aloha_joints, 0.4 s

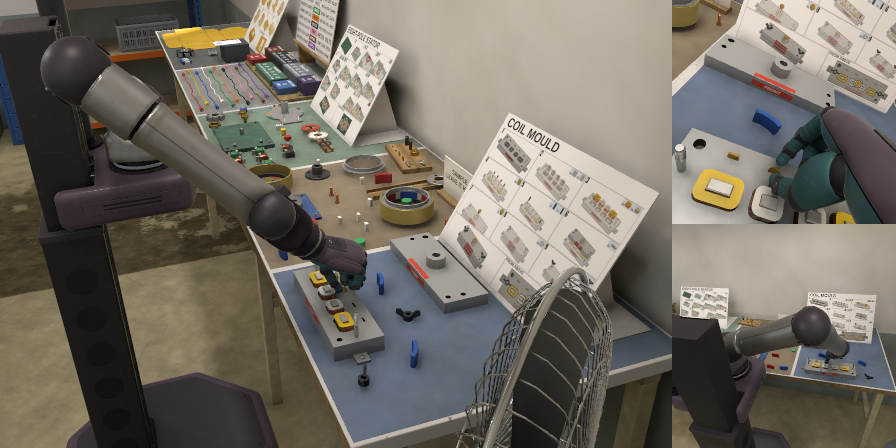R joints 103 63 49 102 0 23 -67, 363 -357 45, 8 22 -97, 99 -11 6, 2, tips 15 36 124, 15 61 125, 6 44 67, -10 42 59, -22 41 54. Torso joints 695. Base. Camera 46 -1335 706, 26 85 -46, 95 -32 -4
[1.802, 1.098, 0.853, 1.772, 0.001, 0.395, -1.162, 0.02, 0.015, 0.036, 0.124, 0.015, 0.061, 0.125, 0.006, 0.044, 0.067, -0.010, 0.042, 0.059, -0.022, 0.041, 0.054, 0.695, 0.000, 0.000, 0.000]

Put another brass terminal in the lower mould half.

[1.805, 1.086, 0.856, 1.776, 0.003, 0.401, -1.158, 0.09, 0.015, 0.029, 0.124, 0.016, 0.060, 0.125, 0.006, 0.044, 0.071, -0.010, 0.039, 0.063, -0.022, 0.040, 0.058, 0.695, 0.000, 0.000, 0.000]
